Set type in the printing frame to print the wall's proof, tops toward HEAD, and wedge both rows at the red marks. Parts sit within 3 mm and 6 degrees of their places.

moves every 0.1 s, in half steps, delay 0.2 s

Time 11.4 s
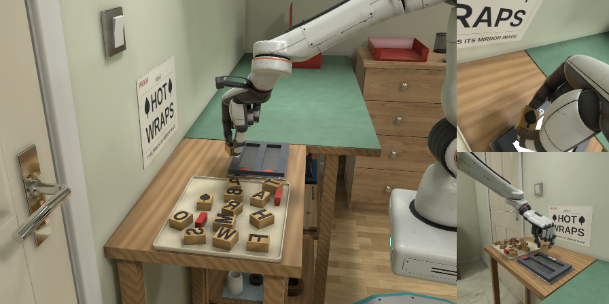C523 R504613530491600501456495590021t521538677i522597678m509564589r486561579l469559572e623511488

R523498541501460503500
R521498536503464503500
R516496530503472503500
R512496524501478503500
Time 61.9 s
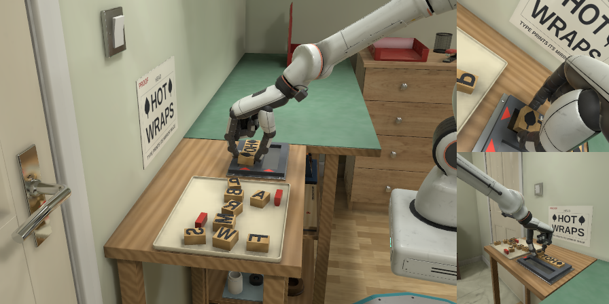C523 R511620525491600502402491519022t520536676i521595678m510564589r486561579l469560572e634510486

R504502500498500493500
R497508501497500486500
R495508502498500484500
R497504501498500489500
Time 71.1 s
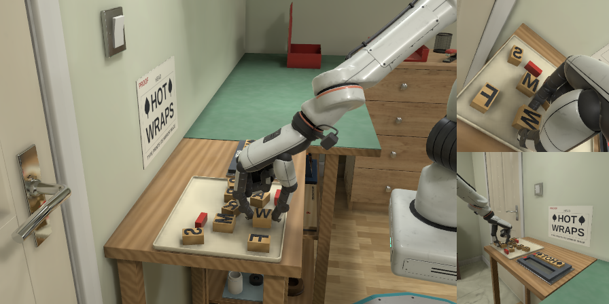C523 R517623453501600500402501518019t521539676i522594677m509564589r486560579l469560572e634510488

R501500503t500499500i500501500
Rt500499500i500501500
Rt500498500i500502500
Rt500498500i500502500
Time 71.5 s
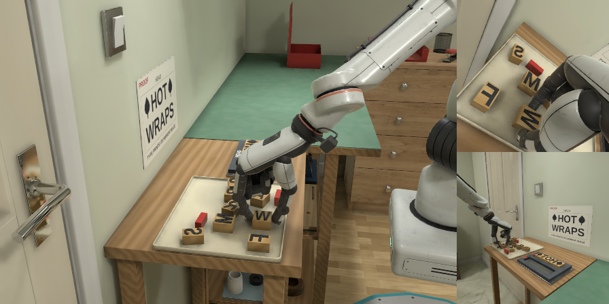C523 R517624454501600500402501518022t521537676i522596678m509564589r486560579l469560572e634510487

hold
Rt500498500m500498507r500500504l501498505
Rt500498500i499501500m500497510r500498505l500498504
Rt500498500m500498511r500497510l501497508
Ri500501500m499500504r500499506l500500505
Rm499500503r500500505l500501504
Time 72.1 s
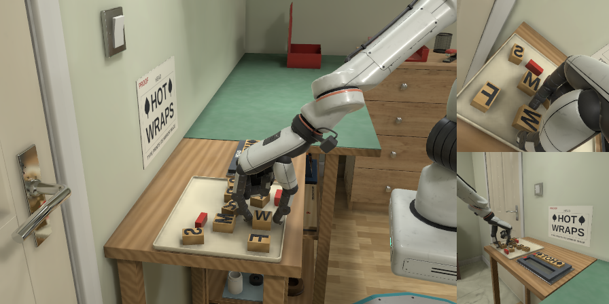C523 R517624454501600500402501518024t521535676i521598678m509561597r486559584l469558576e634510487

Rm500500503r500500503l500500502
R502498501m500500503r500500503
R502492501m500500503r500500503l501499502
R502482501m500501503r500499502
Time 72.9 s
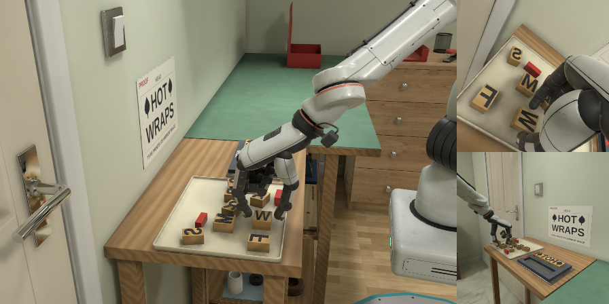C523 R517619454501600500402501519025t521534676i522600678m509562605r486557594l470556583e636510489

R500492500500540500500t500499500
R500496500500558500500
R499498502500570500500
R499500502502578501500
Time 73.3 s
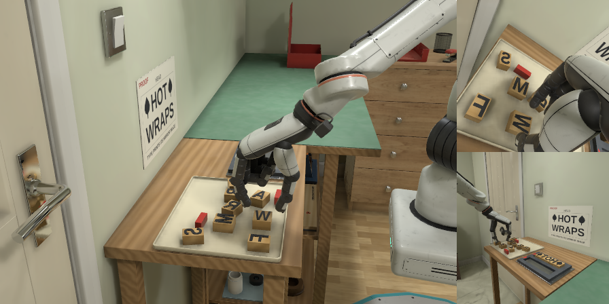C523 R517615454501600499408501540030t522531676i522602678m509562605r486557594l470556584e633510487

R499502502503578499500
R500502500501578498500
R500500500501578498500
R502500501501578498500
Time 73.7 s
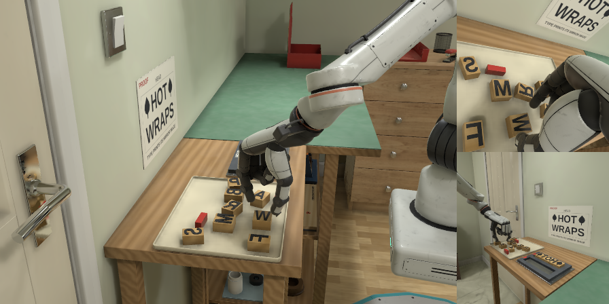C523 R517615454499600499445501583030t522531676i522602678m509562605r486557594l470556584e619511479

R501502503501574496500
R501504503501568496500
R499502502501548498500
R499500502501530498500
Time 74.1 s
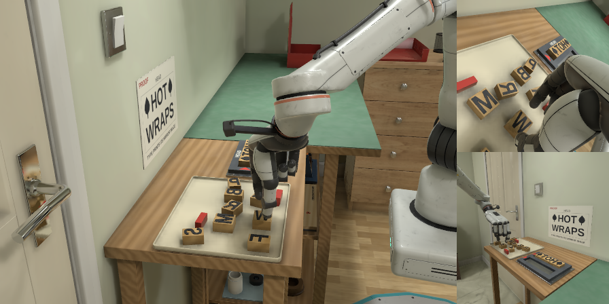C523 R517615454499600499498501600030t522531676i522602678m509562605r486557594l470556584e605516470

R501500503501514498500
hold
hold
hold
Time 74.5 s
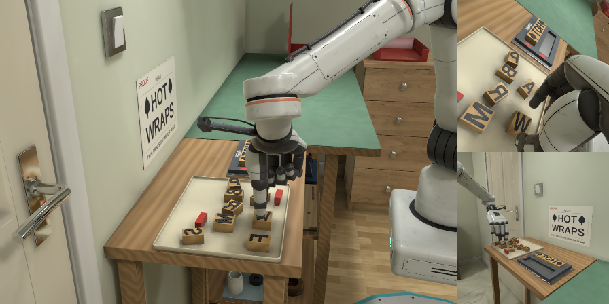C523 R517616454500600500518500598030t522531676i522602678m509562605r486557594l470556584e601518469

R502498501
hold
hold
R503498503
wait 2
R502498501
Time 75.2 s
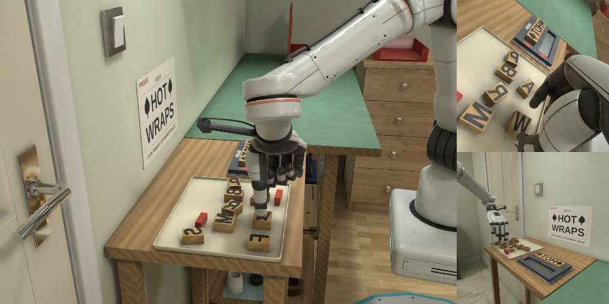C523 R517616454500600500518500598030t522531676i522602678m509562605r486557594l470556584e601518469

R502500501
R502506501
R502514501
R502522501
R502524501
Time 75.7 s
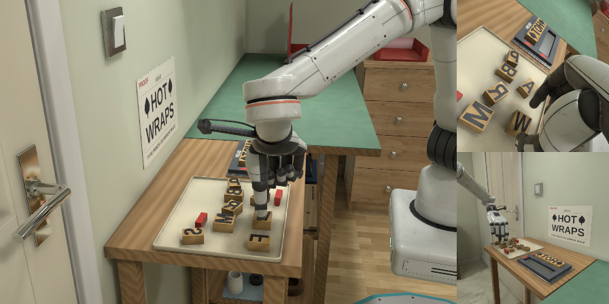C523 R517617454500600500518500598030t522531676i522602678m509562605r486557594l470556584e600518468

R502520501
R499516502
R501512503
R502508501
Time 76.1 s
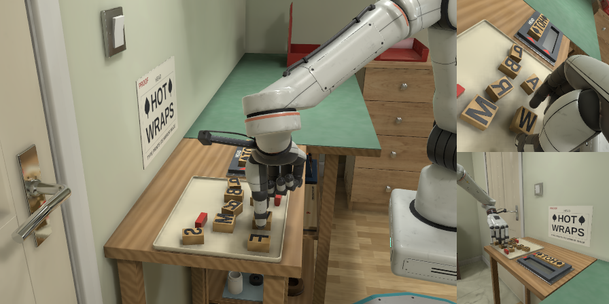C523 R517622454500600500518500598030t522531676i522602678m509562605r486557594l470556584e599519468

R502502501
hold
Rt500502500i500499500
Rt500508500i500493500
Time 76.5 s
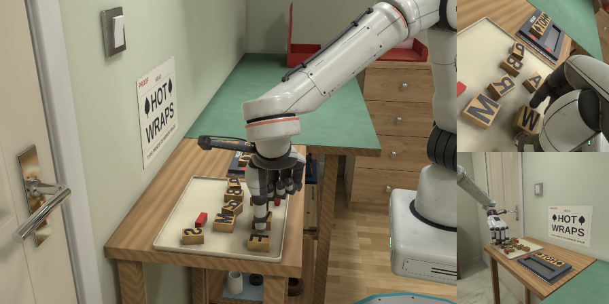C523 R517623454500600500518500598030t522531676i522602678m509562605r486557594l470556584e599519467

Rt500501500i499500500
Rt500503500i500496500m500500498r500500498l500500499
Rt499500500i500498500m499500500r499500500l500500501
Rt500503500i500496500m500500501l500500501
Rt500504500i500496500r500500501
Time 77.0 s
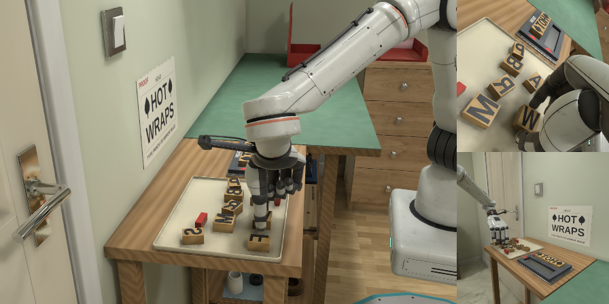C523 R517623454500600500518500598024t522535676i522599678m509562604r486557593l470556584e599519467

Rt500499500i499499500
Rt500502499i500497499m500500499r500500499l500500499
Rt501506498i501493498m500500495r500500496l501500496
Rt501508499
Rt500507499m500500495r500500496l501501496
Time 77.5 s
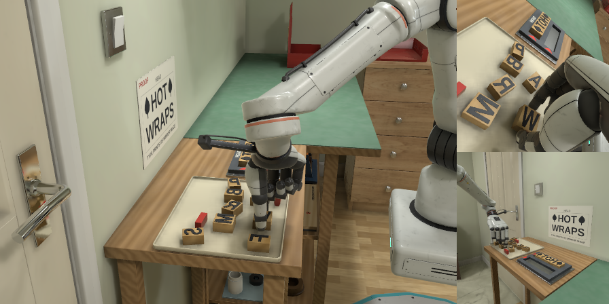C523 R517623454500600500518500598021t521536676i522596678m509562603r486557592l470556583e599519467

Rm500500496r500500496l501501496
Rm500500496r500500496
Rm500500496r500501496l500501497
Rm500500496r500501496l500501497
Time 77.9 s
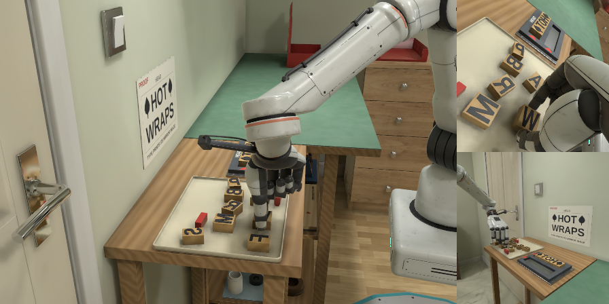C523 R517623454500600500518500598021t521537676i522596678m509562597r486556587l470557578e599519467

R502488501m500500496r500501496l500501497
R502478501m500500496r500501496l500501497
R502468501
R502462505m500501497r499502498l500501498
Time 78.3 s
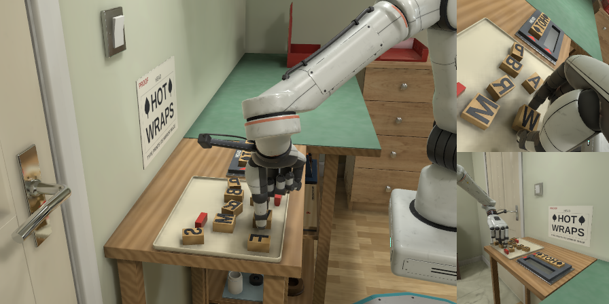C523 R517621454500600500518500598021t521537676i522596678m509562592r486558582l469558574e599518468

R502462516500494500500
R506468534500484500500
R512480564502470501500m500501500r500502499
R518488593504458500500
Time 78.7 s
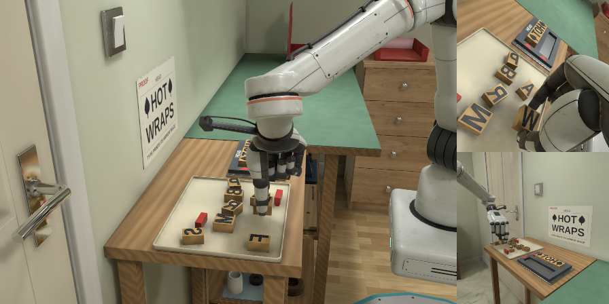C523 R517614457500600500513500599021t521537676i522596678m509563589r486559580l469559572e604516471

R522494611504450500500
R522498620504446501500
R525498623504446501500
R526498621506446502500
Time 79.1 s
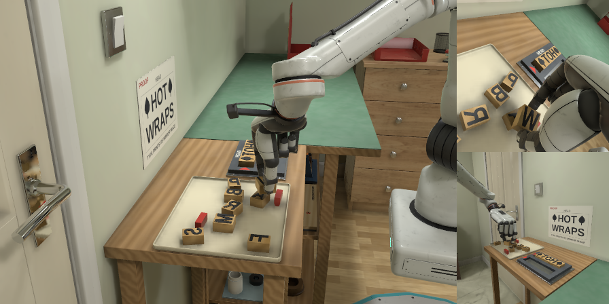C523 R521613480500600501477499597022t521537676i522596678m509564589r486561579l469559572e623511483

R522498616507448505500
R522498609507450505500
R520498598505456504500
R518500586503462503500
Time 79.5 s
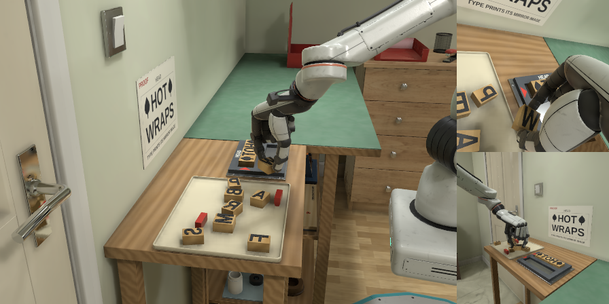C523 R525613505498600503440497580022t521537676i522596678m509564589r486561579l469559572e646511488

R517500579503466503500
R514498570504470506500
R511496556504478506500
R509498542503482503500
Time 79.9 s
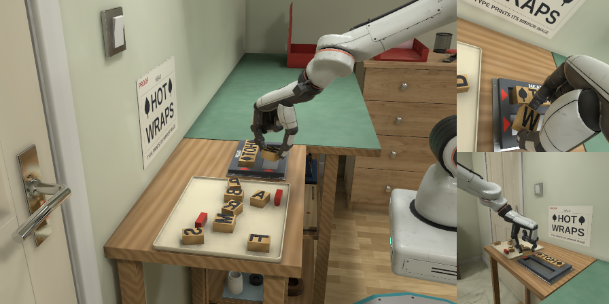C523 R528613522496600503421495561022t521537676i522596678m509564589r486561579l469559572e654513481

R508500540501484503500
R508500540501484503500
R506498539501484503500
R506498539501484503500
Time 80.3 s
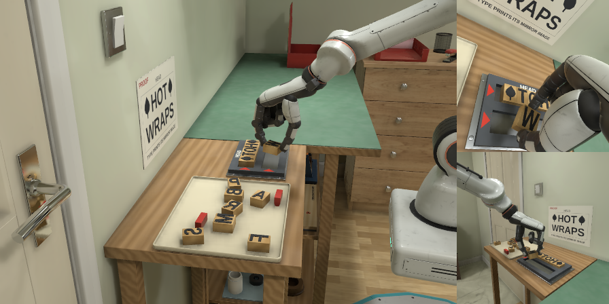C523 R530613530494600503414493550022t521537676i522596678m509564589r486561579l469559572e652513477

R508500540502484501500
R508502540502482501500
R506502539501482503500
R506502539501484503500
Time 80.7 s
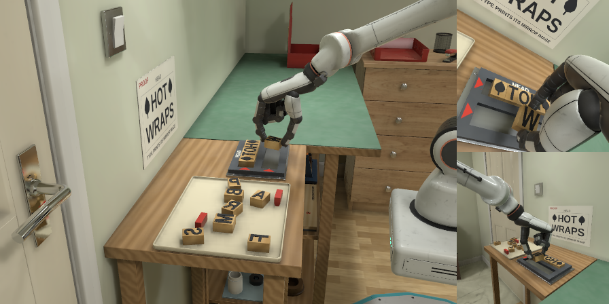C523 R531613539492600503408492538022t521537676i522596678m509564589r486561579l469559572e647512476

R506502539501484503500
R506504539499482502500
R507506537499484502500
R506504528502488501500
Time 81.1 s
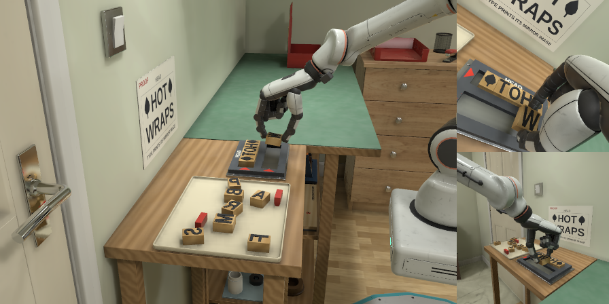C523 R532614547490600502404490526022t521537676i522596678m509564589r486561579l469559572e640511479

R503502514502494501500
hold
hold
R501500498
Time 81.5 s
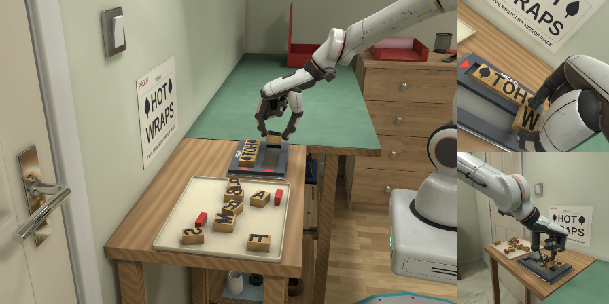C523 R533614551490599502403489520022t521537676i522596678m509564589r486561579l469559572e637510481

hold
hold
R501502498
hold
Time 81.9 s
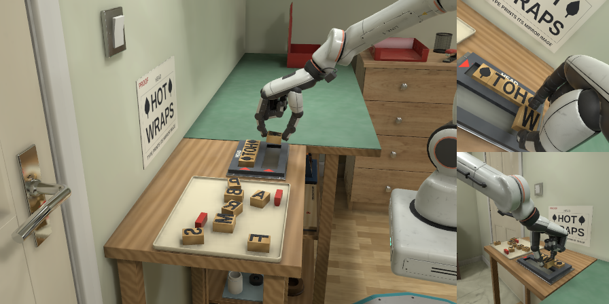C523 R533615551490599502403489521022t521537676i522596678m509564589r486561579l469559572e637510481

hold
hold
R499508504499500497500
R497516507500500496500
R498520506
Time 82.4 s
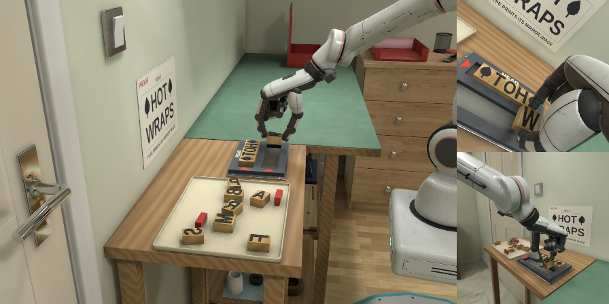C523 R533615551490599502403490521022t521537676i522596678m509564589r486561579l469559572e637510481

R499518502
R502514501
R503508499
R507502498
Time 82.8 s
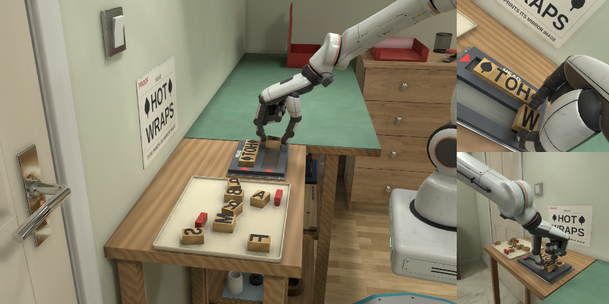C523 R532619552492600502402492521022t521537676i522596678m509564589r486561579l469559572e635510484

R510500497
R507502498498502495500
R502506501497500490500
R500506500497500490500t501503499
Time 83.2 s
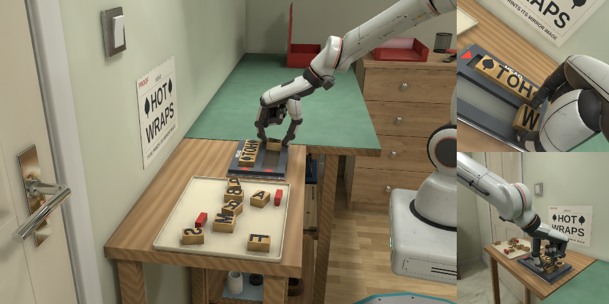C523 R533620552492600502403492521021t521539676i522598678m509564589r486561579l469559572e635510483

R499504502498500493500
R500502504
R499502508
hold
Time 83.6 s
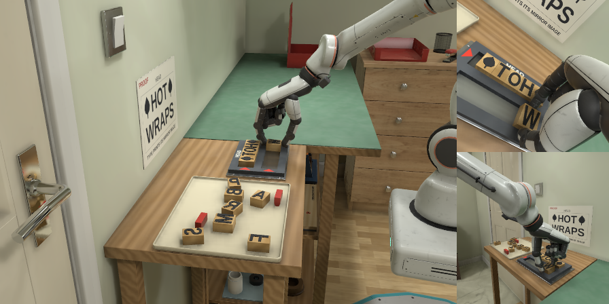C523 R533621552497600500402497521021t521539676i522598678m509564589r486561579l469559572e633510485

Rt501505500
R502498501
hold
Rt501505499
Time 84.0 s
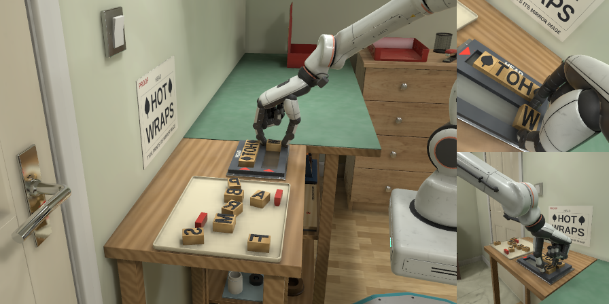C523 R533621553498600500402498521021t521538676i522597678m509564589r486561579l469559572e632510486

hold
hold
R502498501
hold
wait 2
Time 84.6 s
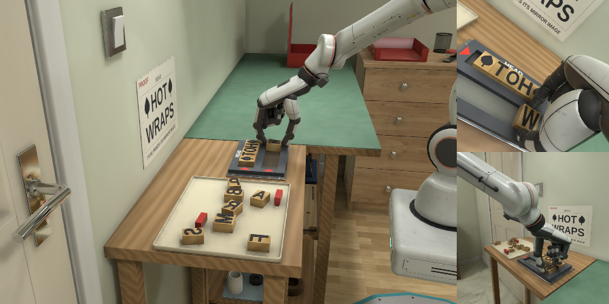C523 R533621553498600500402498521021t522538676i522597678m509564589r486561579l469559572e632510486

hold
Rt500504499i500495499
Rt500501500i500498500
Rt500499500i500501500
Rt500499500i500501500
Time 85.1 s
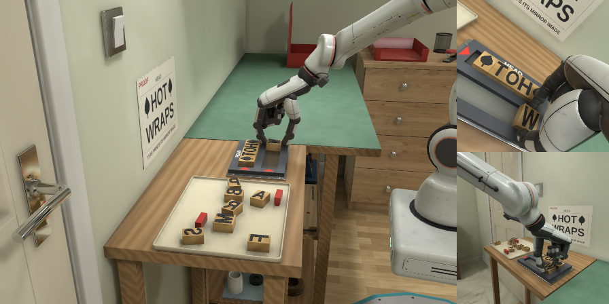C523 R533621553498600500402498521022t522537676i522597678m509564589r486561579l469559572e632510486

Rt500499500i500501500
hold
hold
R501498503
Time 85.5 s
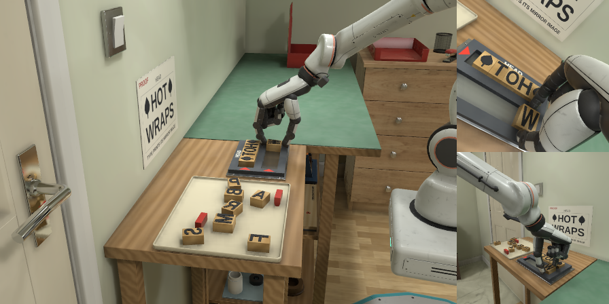C523 R533621553498600500402498521024t521536677i522599678m509564589r486561579l469559572e632510486

R503496508
R504496512
R503494514
R503488514
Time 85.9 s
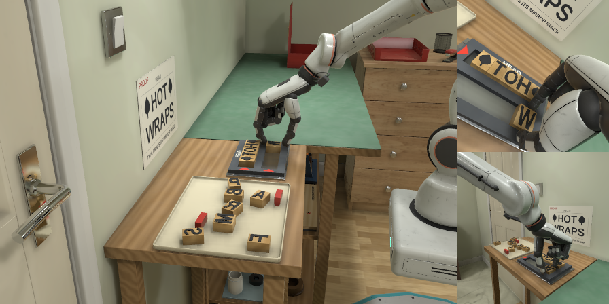C523 R533621555498600500402498521024t521536677i522599678m509564589r486561579l469559572e632510486

R503484510t500498500m500499504r500499502l500499502
R502480505m500498509r500495505l501496504
R501480503t500498500m500497511r500497508l500497507
R500484500m499500509l501499505
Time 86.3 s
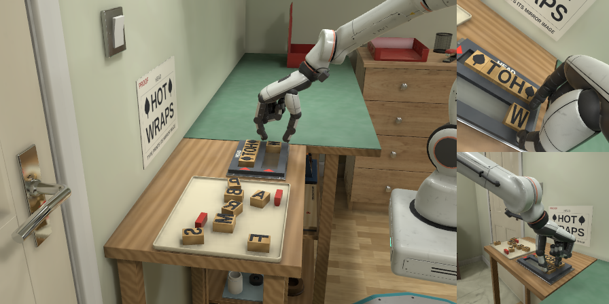C523 R534618557498600500402498521025t521535677i522599678m509563594r486558582l469557574e632510486

Rt500499500m499500503r500500504l501500503
Rm500500503r500500503l501500502
Rm500500503r500500503l500500502
R501498498500502500500t500497500i500503500r500500503l500500502
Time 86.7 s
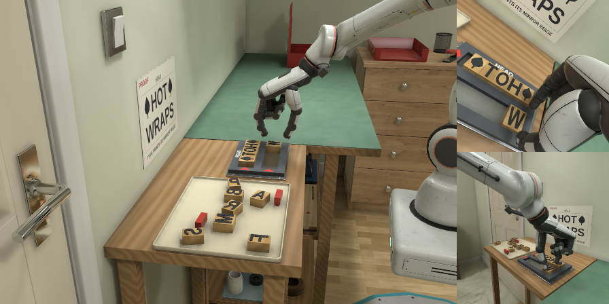C523 R534616557498600500402498521025t521534676i522599678m509561602r486557589l470556580e633510486

R496492488500508500500m500501502r500500503l501500502
R491486473500516500500r500500503l501500503
R488488463501522498500
R487494461501522498500l500500502
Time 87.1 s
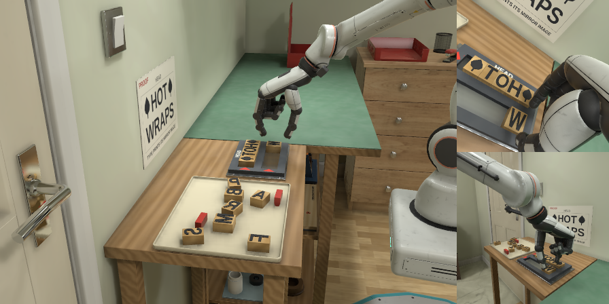C523 R533614554498600500404498527030t521531676i522602678m509562605r486557593l470556583e635510483

R486498463500522500500
R486496463500524500500
R487498461500524500500
R485498460500522500500
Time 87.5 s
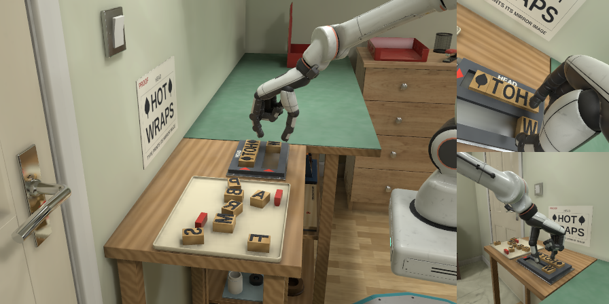C523 R530614546499600501410499544030t521531676i522602678m509562605r486557594l470556585e641511480

R485498460500522500500
R486498463500524500500
R486498465500524500500
R486500463500524500500
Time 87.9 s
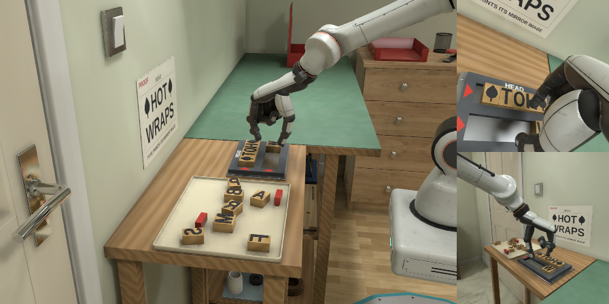C523 R527613537499600501419498558030t521531676i522602678m509562605r486557594l470556585e644511481

R485500462500524500500
R483500450500530500500
R477498438498538499500
R473498430500542500500
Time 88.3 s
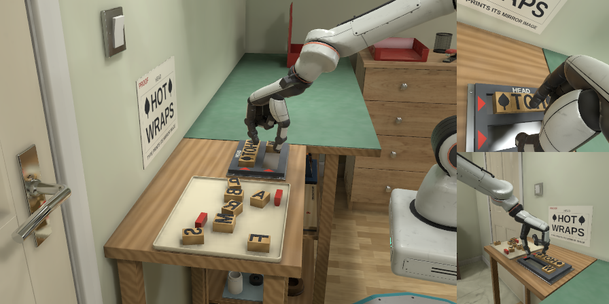C523 R523613528499600501432498574030t521531676i522602678m509562605r486557594l470556585e644511484

R466500416499552497500
R462502399499562497500
R458502387498566499500
R459502384496568499500
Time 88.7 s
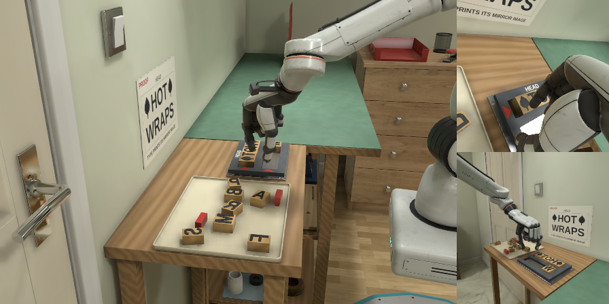C523 R516613510499600502466498594030t521531676i522602678m509562605r486557594l470556585e629510486

R459504384495570496500
R460506386495568496500
R463508391494564498500
R465510396494562500500
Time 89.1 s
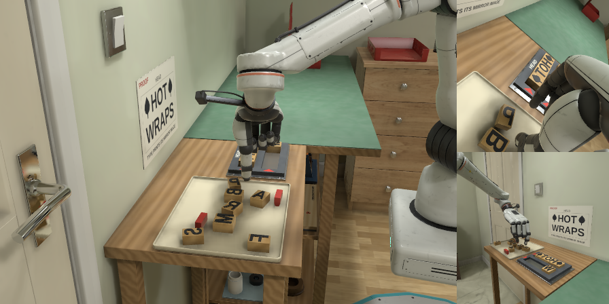C523 R507613485499600503518498598030t521531676i522602678m509562605r486557594l470556585e601516477

R473512421494548498500
R483514449494530498500
R493512474494516500500
hold
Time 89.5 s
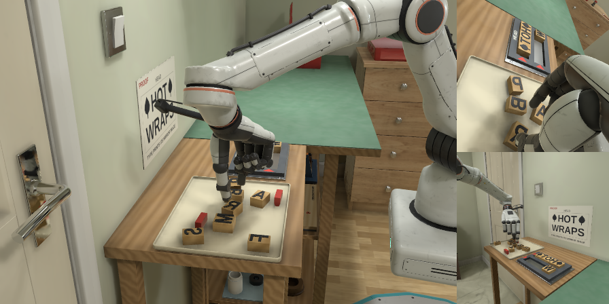C523 R501615467500600502552498586030t521531676i522602678m509562605r486557594l470556585e583527469

R502500501
hold
hold
hold
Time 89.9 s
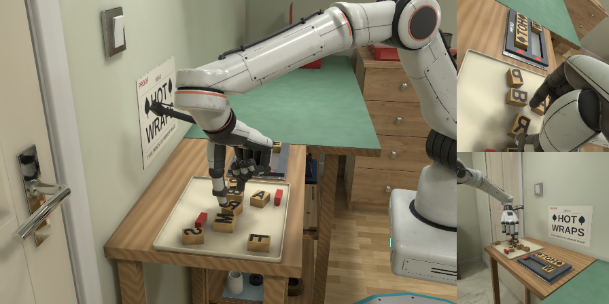C523 R501616466500600501554500584030t521531676i522602678m509562605r486557594l470556585e582527468

hold
R503498503
hold
hold
R503506499
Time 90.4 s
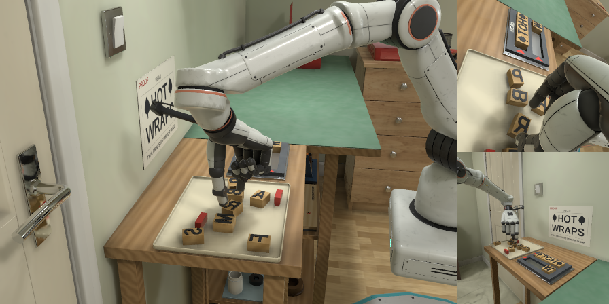C523 R501616466500600500554500584030t521531676i522602678m509562605r486557594l470556585e582527469

R503514499500502500500
R502522501
R501524503
R502520501
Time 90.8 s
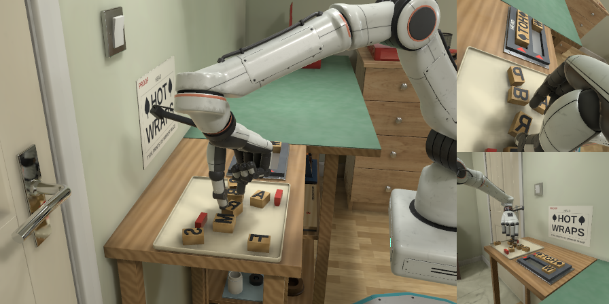C523 R501618466500600500554500584030t521531676i522602678m509562605r486557594l470556585e582528468

R502514501
R502510501
R502508501
hold
